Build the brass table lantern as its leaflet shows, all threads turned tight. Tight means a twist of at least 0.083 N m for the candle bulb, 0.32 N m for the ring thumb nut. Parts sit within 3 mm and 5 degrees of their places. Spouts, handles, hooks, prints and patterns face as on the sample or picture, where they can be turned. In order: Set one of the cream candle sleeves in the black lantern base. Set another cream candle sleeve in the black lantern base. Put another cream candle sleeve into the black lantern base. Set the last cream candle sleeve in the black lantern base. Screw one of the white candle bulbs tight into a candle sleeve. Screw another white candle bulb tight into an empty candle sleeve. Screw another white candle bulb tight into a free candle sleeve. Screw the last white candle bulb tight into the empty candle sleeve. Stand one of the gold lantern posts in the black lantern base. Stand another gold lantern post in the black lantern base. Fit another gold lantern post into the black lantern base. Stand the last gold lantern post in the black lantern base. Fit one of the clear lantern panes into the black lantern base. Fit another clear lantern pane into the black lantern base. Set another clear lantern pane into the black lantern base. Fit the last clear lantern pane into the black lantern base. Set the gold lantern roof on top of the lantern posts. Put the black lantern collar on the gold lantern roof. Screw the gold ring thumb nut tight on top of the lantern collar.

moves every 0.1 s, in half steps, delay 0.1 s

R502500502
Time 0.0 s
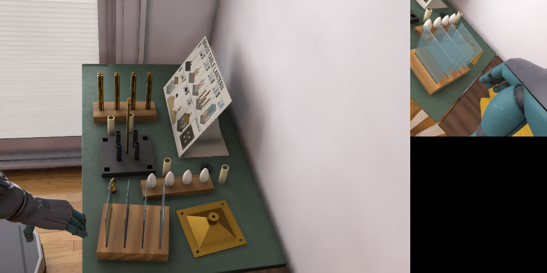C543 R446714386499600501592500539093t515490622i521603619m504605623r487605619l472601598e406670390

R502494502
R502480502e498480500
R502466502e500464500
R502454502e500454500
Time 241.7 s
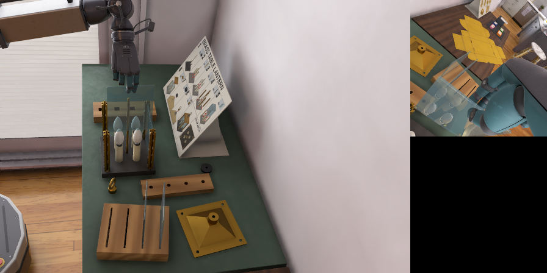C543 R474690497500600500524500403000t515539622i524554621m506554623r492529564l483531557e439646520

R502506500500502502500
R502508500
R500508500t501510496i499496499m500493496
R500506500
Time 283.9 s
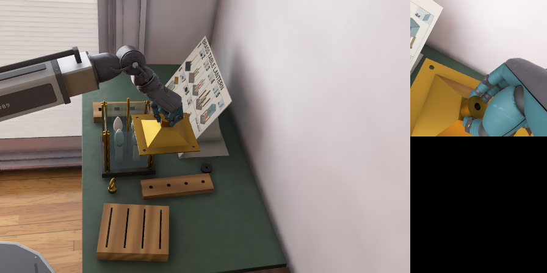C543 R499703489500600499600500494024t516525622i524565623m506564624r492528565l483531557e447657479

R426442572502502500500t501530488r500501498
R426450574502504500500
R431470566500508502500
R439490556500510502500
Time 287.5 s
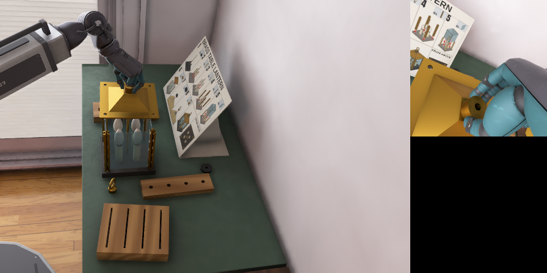C543 R472702515499600499598500482024t515526622i524565623m506565624r492529564l483531557e426657499

R500532498500496498500
R500542498502496498500
R500546498502496498500
R502540498500496498500
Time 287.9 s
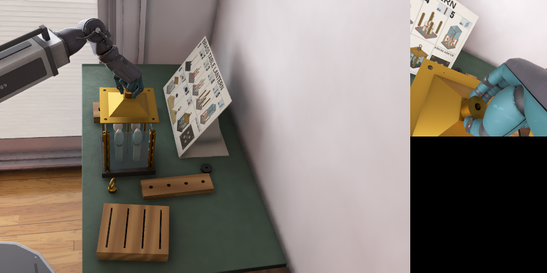C543 R472710515500600500599500485024t515526622i524565623m506565624r492529564l483531557e425665498

R500530498
R500514498500498500500
R502502498
hold
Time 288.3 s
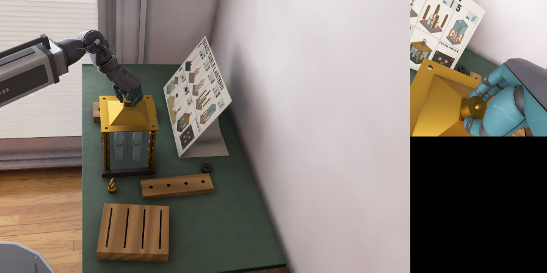C543 R471716515501600500599499487024t514526622i524565623m506565624r492529564l483531557e425669498

hold
hold
R500498498502502500500
R501498496502504500500
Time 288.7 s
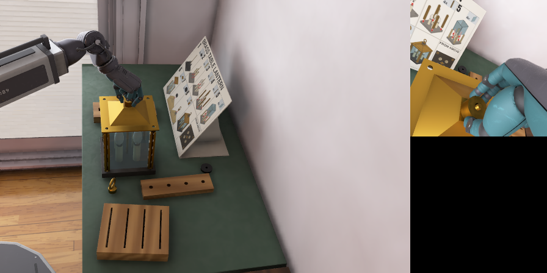C543 R472716515501600500599499487024t514526622i524565623m506565624r492529564l483531557e425669497

R503498496
R502500498500502500500
R502502498500502500500
R502502498
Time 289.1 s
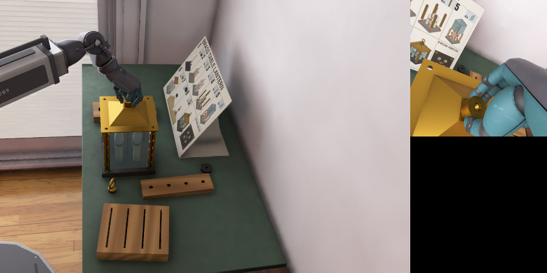C543 R472717515501600501599499484024t514526622i524565623m506565624r492529564l483531557e425670498

R502504498
R502504498
R500504498
R500504498t503529488m499482492
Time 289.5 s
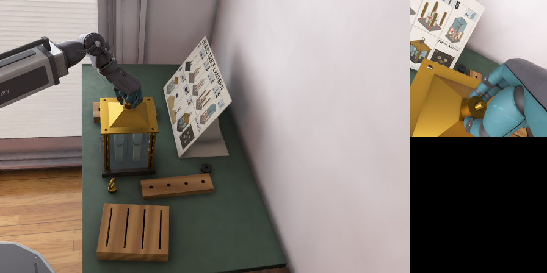C543 R472718515501600500599499484024t514526622i524565623m506565624r492529564l483531557e425671498

R502504498
R502502498
hold
hold
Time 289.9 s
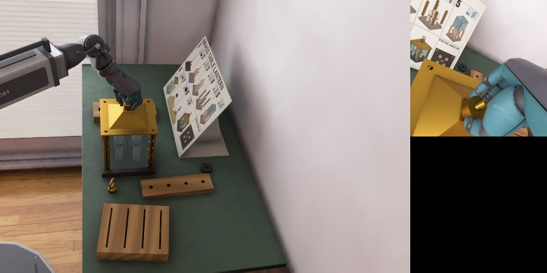C543 R471720515501600501599499484024t514526622i524565623m504564624r492529564l483531557e424672498

R502500498t503523492i499489497m501487494
R502502498t501508498i500496499m501495498r500500499
Rt500499500i500501500m500501500r500500499l499500500
R502498498r499500500l499500500
R502480498i499501500m499501500r499500500l501500500
